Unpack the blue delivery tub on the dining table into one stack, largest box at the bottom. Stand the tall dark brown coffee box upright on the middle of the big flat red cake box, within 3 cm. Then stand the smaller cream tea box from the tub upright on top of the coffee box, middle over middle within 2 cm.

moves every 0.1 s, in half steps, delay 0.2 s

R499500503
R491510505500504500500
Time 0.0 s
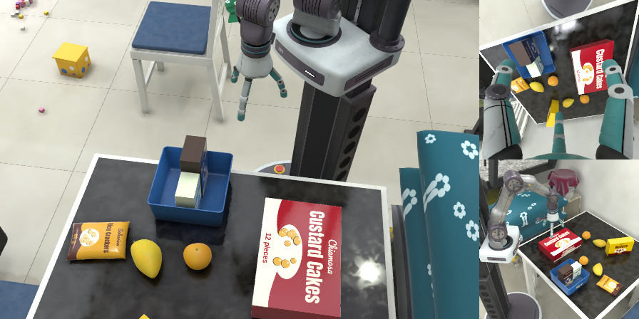C551 R512686443500600501560500420119t500431623i559534623m441534623e537599486

R478528511498508501500
R461550517498516501500
R448566521500526500500
R438578524500536500500
R435584525498544501500
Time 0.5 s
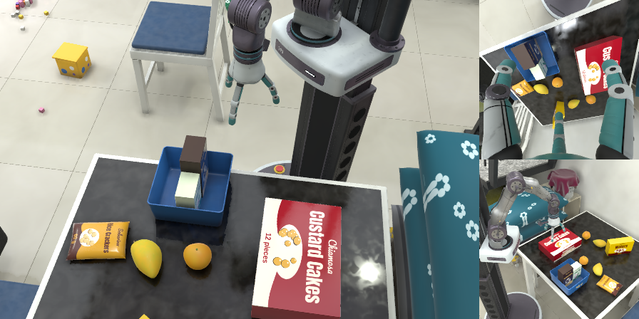C551 R507693445500600500553500415119t500431623i559534623m441534623e534601484

R433586528498548501500
R436586529500550500500
R435586527498548501500
R435586527498546501500
R439580526498540501500
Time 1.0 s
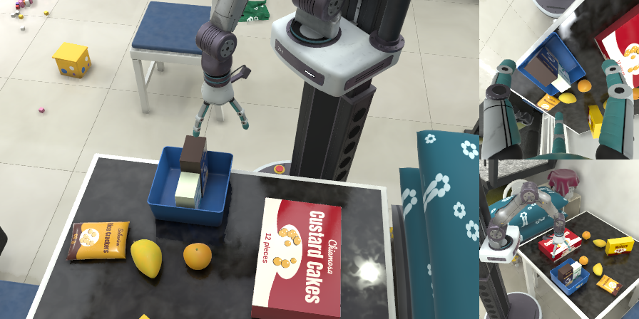C551 R492713451500600501521500402119t500431623i559534623m441534623e518612477

R445570524498532501500
R457554518498522501500
R471538514498514501500
R484522509
hold
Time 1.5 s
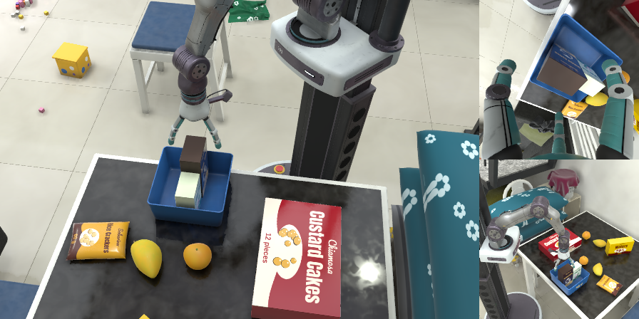C551 R477733457500600500488500401119t500431623i559534623m441534623e503627475

R499500503
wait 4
R499498504
hold
hold
R501502504500502500500t500501500i499500500m501500500
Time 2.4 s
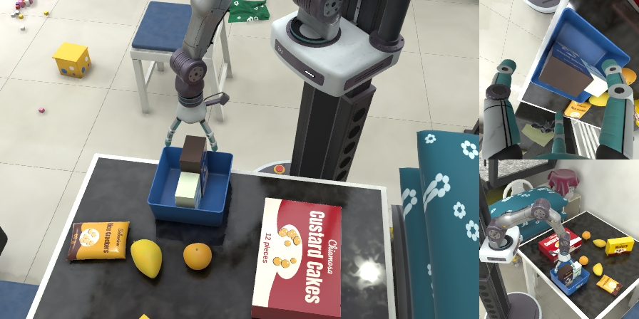C551 R476735457500600500487500401119t500431623i559534623m441534623e501629476

R501518504t500512500i490494500m510494500
R501538502
R500556500t500510499i491495499m509495499
R501564502t500506499i491495499m509495499
R501554504t500506500i490494500m510494500
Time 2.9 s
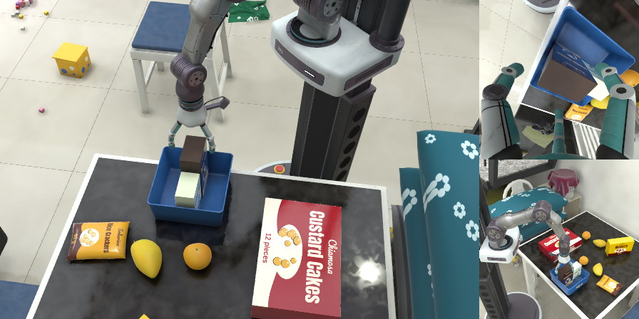C551 R476740458500600500486500401102t500442623i550529624m450529624e500632475

R501538504t500505500i489494500m511494500
R501520502t500506500i489494500m511494500
Rt500507500i490494500m510494500
Rt500508500i490494500m510494500
Rt500509500i491495500m506497500
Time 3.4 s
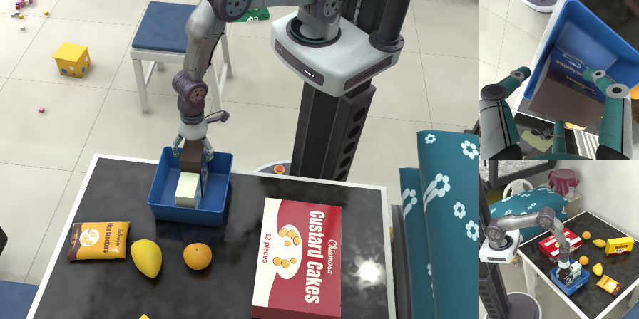C551 R476750458500600500486500401076t500450623i537521623m463521623e496641472

R501498504t500509500i501500500m499501500
Rt500512500
Rt500501500i496498499m504498499
Rt500505499i486492497m514492497
Rt500512497i477487493m524486493
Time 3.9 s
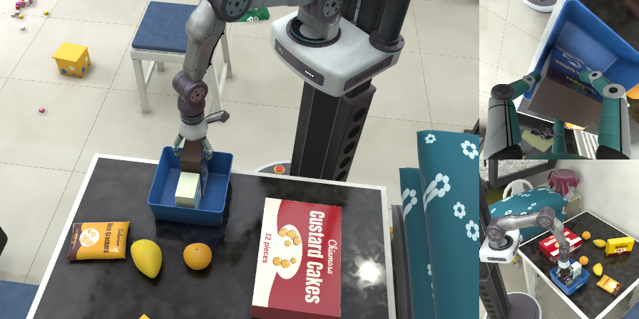C551 R476750458500600500486500401062t500464623i533519624m466520623e496641472

Rt500518494i472484488m528484489
Ri472484488m528484489
hold
R499494503t500515496
R499476504500498500500
R499452504
R501422508498498501500
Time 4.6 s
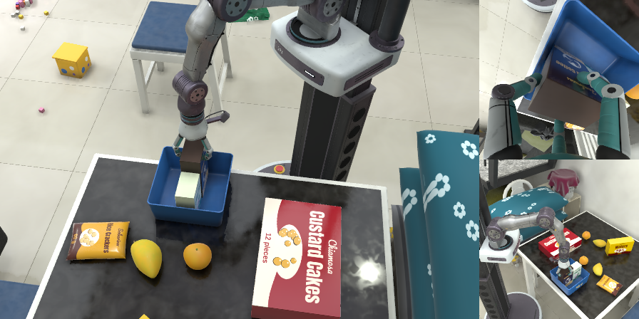C551 R476750458500600500486500401056t500468622i530517623m468518623e496641472

R503398510
R511386509
R522386503
R544404488
R564428471
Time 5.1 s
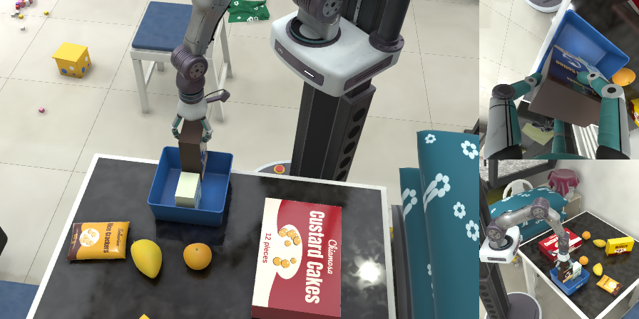C551 R476731459499600500487500401056t500467622i530517623m469518623e503625477

R580456449
R585476431
R586492420
R583500417
R582506415
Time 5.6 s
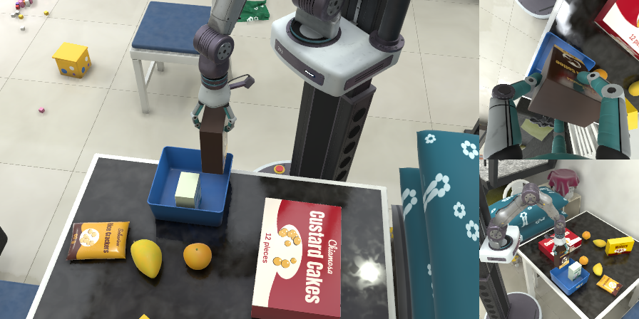C551 R490715451499600500487500401056t500467622i530517623m469518623e518613476

R582508415
R582510415
R582512415
R582514415i472485489m528485489
R582518415i472485489m528485489
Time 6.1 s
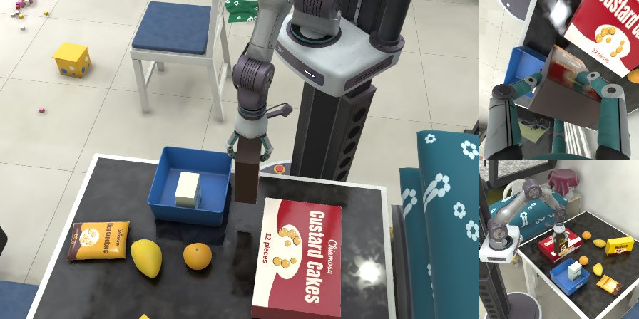C551 R513716427500600500487500401056t500467622i530517623m469518623e529617463

R580522416i472486489m528485489
R579526418i472486489m528485489
R571528425i472486489m528485489
R562528436i472486489m528486489
R546522452i472486489m528486489
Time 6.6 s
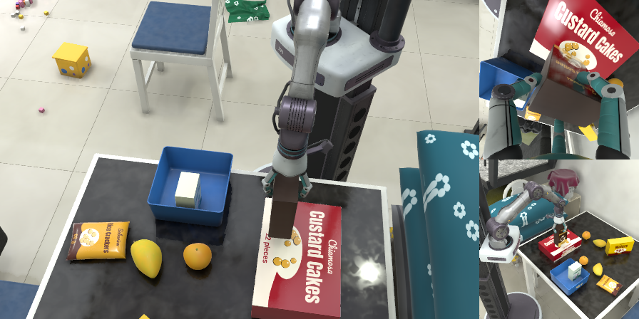C551 R533721405500600501487501401056t500467622i530517623m469518623e541629450

R532516469i472486489m528486489
R516508484i472486489m528486489
Ri472486489m528486489
Ri472486489m528486489
Ri472486489m529486489
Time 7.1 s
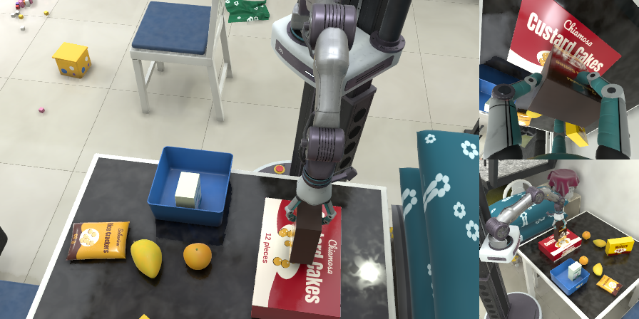C551 R543727394500600500487500401056t500467622i530517623m469518623e547640444

R501498504i472486489m529486489
R501512504498500501500i472486489m529486489
R499526503i472486489m529486489
R499530503i472486489m529486489
R499520503i472486488m529486489
R501510502i472486488m529486489
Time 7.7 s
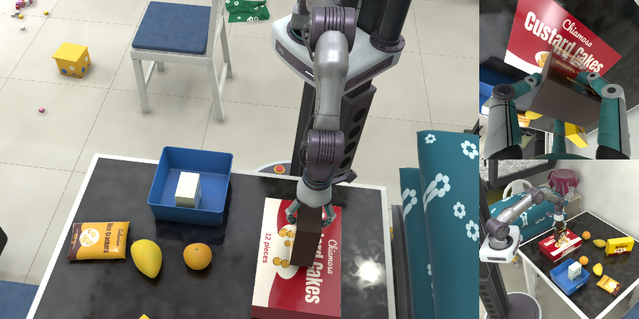C551 R543730393500600499487499401056t500467622i530517623m469518623e547642443

Ri472486489m529486489
Ri472487489m529486489
R499498504i471487488m529486489
Rt500514496i471487488m529486489
Ri471487488m529486489
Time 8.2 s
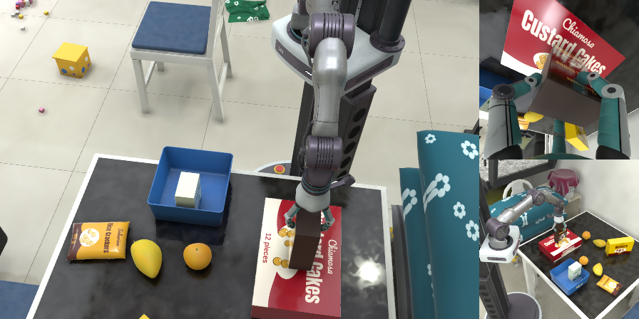C551 R543733393500600499487499401056t500468622i530517623m469518623e547644442

Rt500511498i478490493m522490493
Rt500504500i492496499m508496499
Rt500499500i501500500m499500500
Rt500497500i502501500m497501500
Rt500495500i504502500m496502500
R501498502t500482500i514508500m486508500
Rt500472500i525514498m477513499
Rt500475501i524514499m479512500
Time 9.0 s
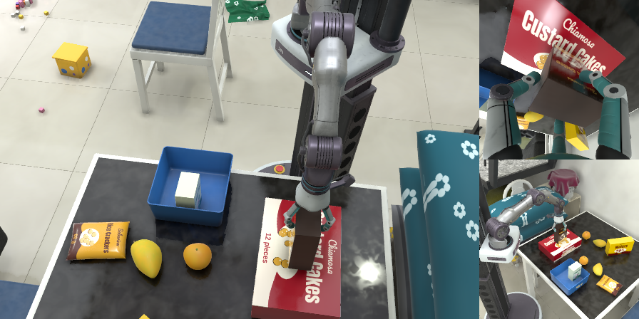C551 R543733393500600499487499401065t500463623i534520623m464521623e547644442

R499492503t500483500i515509499m486508499
R499472503
R497446503502502499500t500497499m499501500
R492422507i499500500
R481412514
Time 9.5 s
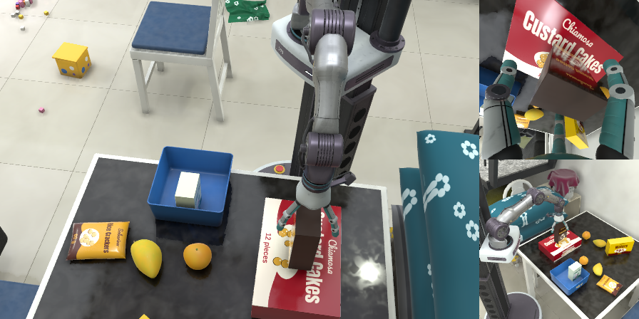C551 R543729393500600499487499401119t500432624i560535623m440535623e547643443

R464424524
R443448533
R422480546
R410504552
R404522556
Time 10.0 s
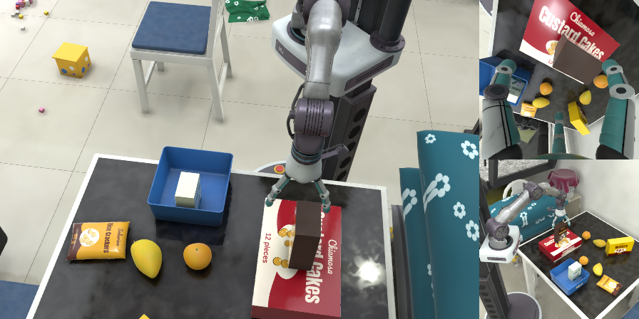C551 R534712398500600500487500401119t500432623i559534623m440534623e544630449

R404530556
R409540556
R412544553
R414550553
R414552553
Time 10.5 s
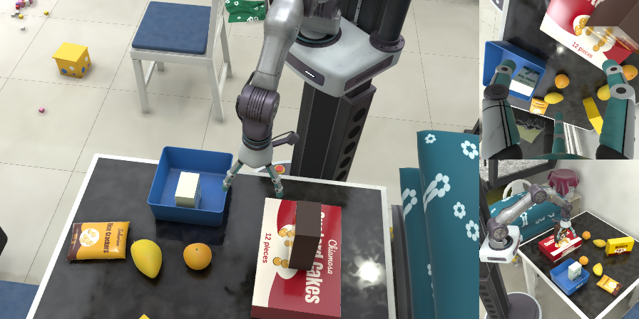C551 R511720412500600500487500401119t500432623i559534623m441534623e530627454

R415554555
R416554554
R416554552
R419552549498502501500
R429548546
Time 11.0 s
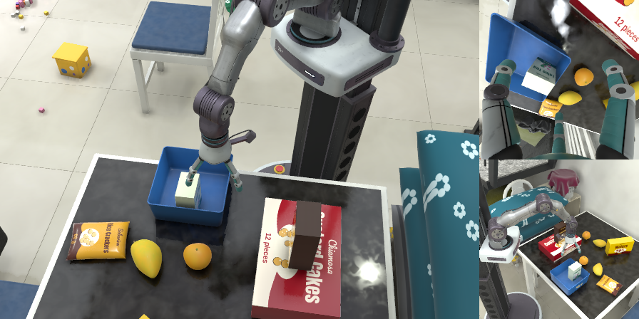C551 R489733425500600501487501401119t500432623i559534623m441534623e515635458

R441540540
R457528529
R471518520
hold
R497502505500500500500
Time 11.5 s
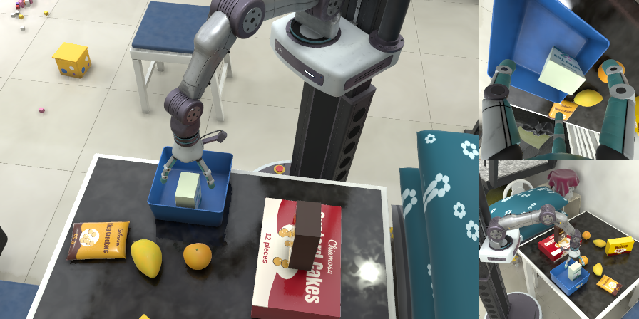C551 R474744435500600500486500401119t500432623i559534623m441534623e503645463

hold
hold
R499518504t500507500i492495500m507496500
R500540506t500513500i489494500m510494500
R501560504t500512500i490494500m509495500
R501564504t500509500i490494500m509495499
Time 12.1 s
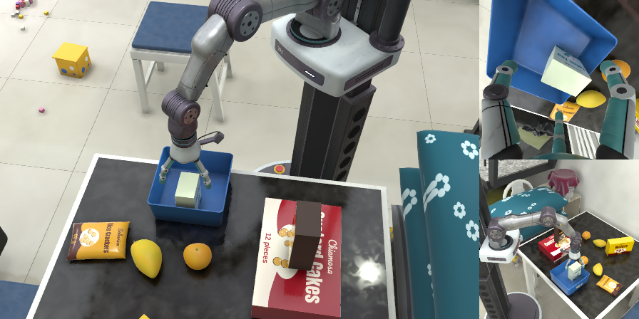C551 R472747436500600500486500401114t500436623i555531623m445532624e501647463

R501554502498498501500t500506500i490494500m509495500
R501538502t500504500i490494500m510494500
R501520502t500504500i490494500m510494500
Rt500506500i490494500m510494500
Rt500508500i490494500m510494500
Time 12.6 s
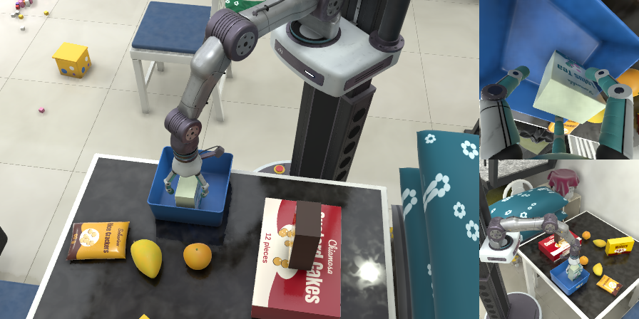C551 R473760436500600500487500401082t500449623i539523623m459523623e500659462

Rt500509500i490494500m510494500
Rt500509500i491495500m510494500
Rt500510500i501500500m500500499
Rt500512500m499500499
Rt500501500i496498499m504498499
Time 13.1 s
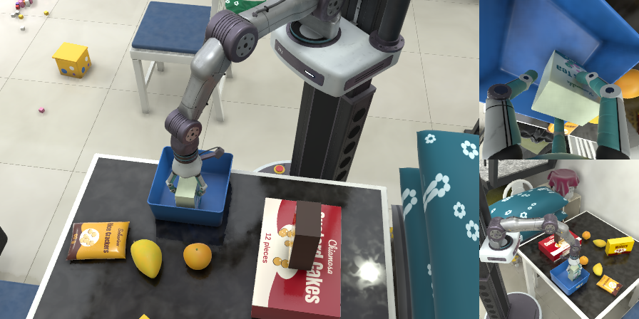C551 R473760436500600500487500401059t500460623i529517624m470518624e500660462

Rt500502499i489494497m511494498
Rt500506497i482490494m518490495
Rt500512496i478487492m522487492
hold
R501496504t500508498
R501478504
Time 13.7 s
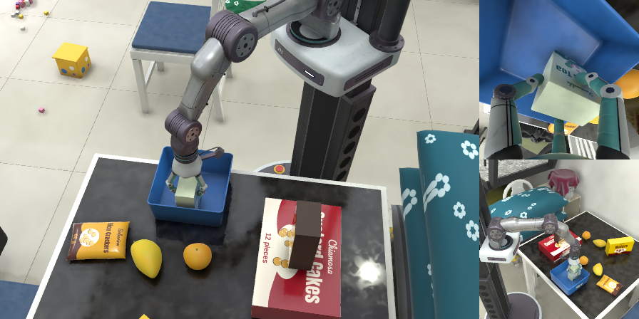C551 R473761436500600500487500401051t500470622i528516623m471517623e500660462

R501456504
R501426502
R503404501
R508392498
R517390493
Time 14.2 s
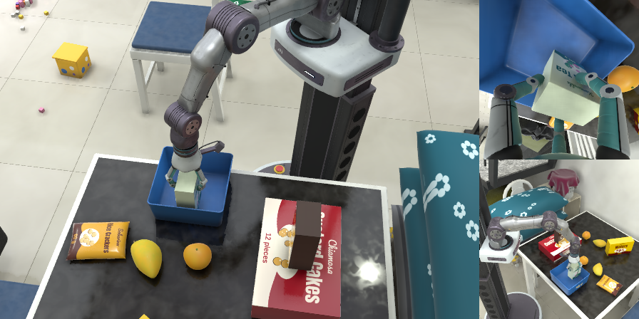C551 R473753436500600500487500401050t500471622i528516623m471517623e501652462

R534396483
R550404473
R562414465
R571420459
R576428455
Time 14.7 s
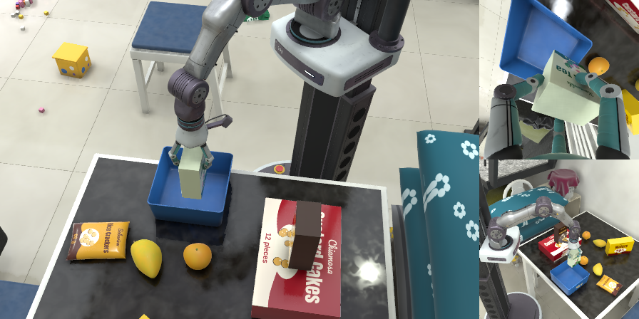C551 R477729433500600500487500401050t500471622i528516623m471517623e509632464

R580434454
R583440452i478489492m522489492
R585442450i478489492m522489492
R587444449i478489492m522489492
R587448451i478489492m522489492
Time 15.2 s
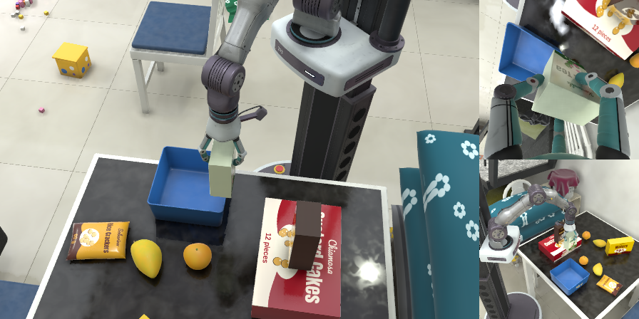C551 R498709420500600500487500401050t500471622i528516623m471517623e523621462

R591454450i478489492m522489492
R592462447i478489492m522489492
R594474447i478489492m522489492
R595488449i478490492m522489492
R588498455i478490492m522489492
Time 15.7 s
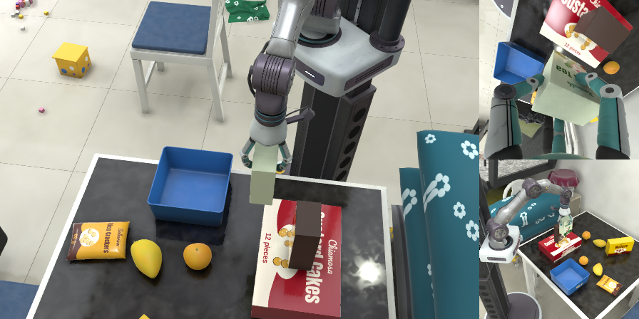C551 R520697406500600500487500401050t500471622i528516623m471517623e536619458

R576506463i478490492m522489492
R557510474i478490492m522489492
R537508484i478490492m522489492
R518504492i478490492m522489492
Ri478490492m522489492
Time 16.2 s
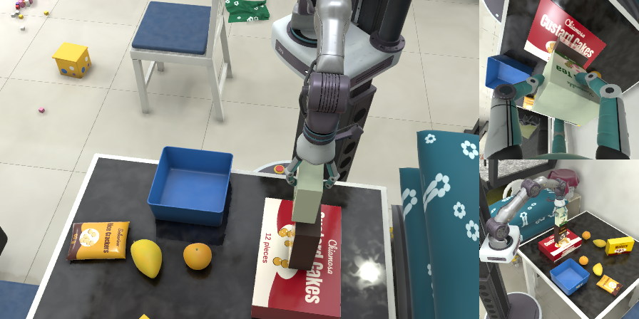C551 R540696395500600500487500401050t500471622i528516623m471517623e546626451

Ri478490492m522489492
Ri478490492m522490492
R499500504i478490492m523490492
R499514504498498501500i478490492m523490492
R499528503i477490492m523490492
R499528503i477490492m523490492
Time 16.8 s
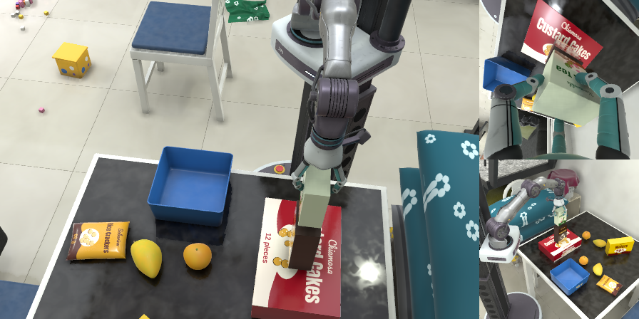C551 R543697393500600500487500401050t500471622i528516623m471517623e548627450

R499522503i478490492m523490492
Ri478491492m523490492
Ri477491492m523490492
Ri478491492m523490492
R501500504t500507498i477491492m523490492
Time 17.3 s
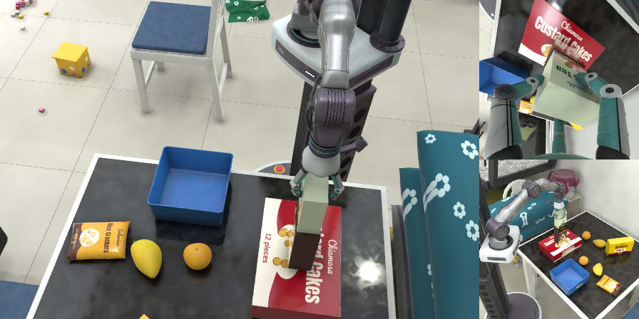C551 R543703393500600499487499401050t500471622i528516623m471517623e548629449

Rt500505499i483493495m517493495
Rt500502500i494498499m506497499
R499498503t500499500i501500500m499500500
Rt500497500i503501500m497501500
R499496503t500495500i504502500m496502500
R499484504t500482501i514508500m486508500
R500468506502500499500t500471501i525514499m476514499
R499446511t500471501i526515499m477513500
R500428515i517510499m484509499
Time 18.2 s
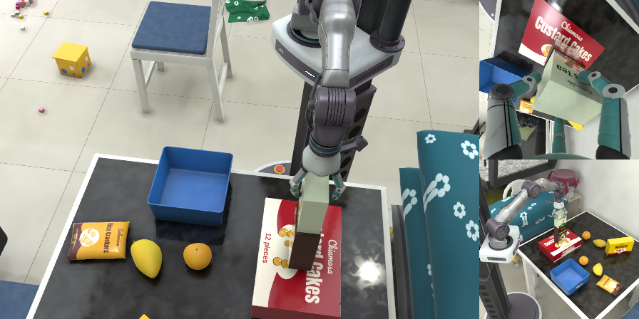C551 R543702393500600499487499401065t500462623i534520623m465520623e548628449

R502426525
R503432535t500495499
R503448556
R504462570t500499500
R505476570
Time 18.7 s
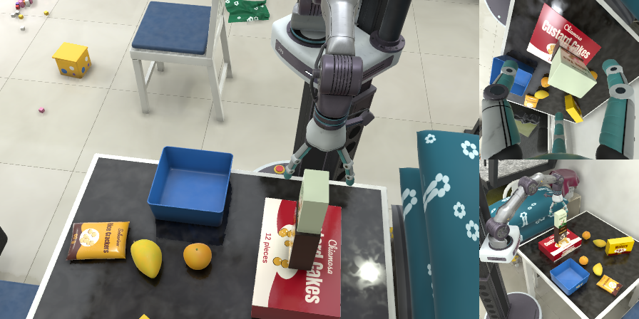C551 R543686398500600500487500401119t500433623i560535623m441534623e548620455

R503486556
R502494531
hold
hold
hold
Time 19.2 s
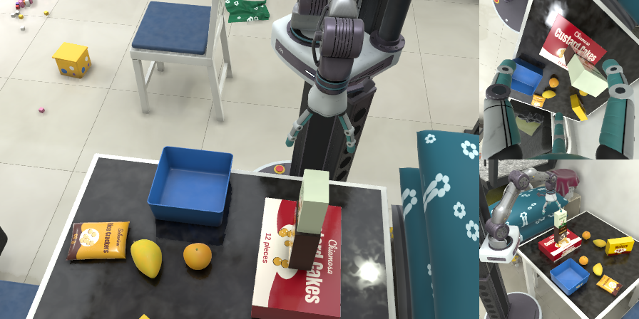C551 R545680411500600500487500401119t500432623i560535623m441534623e549608467

hold
hold
hold
R497498503
hold
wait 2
